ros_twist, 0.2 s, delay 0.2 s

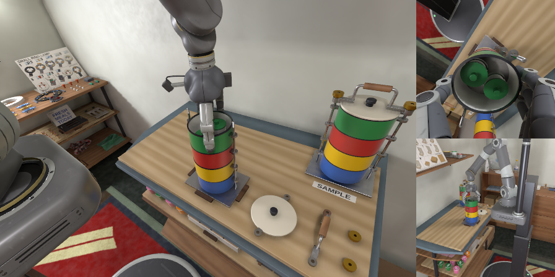R 465 -111 258, 1 0 -100, 82 57 1, 124, tips 0 -74 176, 30 67 179, 0 73 178, -30 67 179. Base. Camera 115 -411 582, 58 52 -62, 60 -79 -11

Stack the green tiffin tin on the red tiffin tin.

twist: {linear: {x: 0.000, y: -0.002, z: 0.001}, angular: {x: 0.00, y: 0.00, z: 0.00}}
gripper: {position: 0.152}
thumb: {thumb_x: 0.000, thumb_y: -0.046, thumb_z: -0.016}
index: {index_x: 0.000, index_y: 0.069, index_z: -0.043}
middle: {middle_x: 0.000, middle_y: 0.030, middle_z: -0.007}
ring: {ring_x: 0.000, ring_y: 0.084, ring_z: -0.054}
cmd_vel: {linear: {x: 0.000, y: 0.000}, angular: {z: 0.00}}
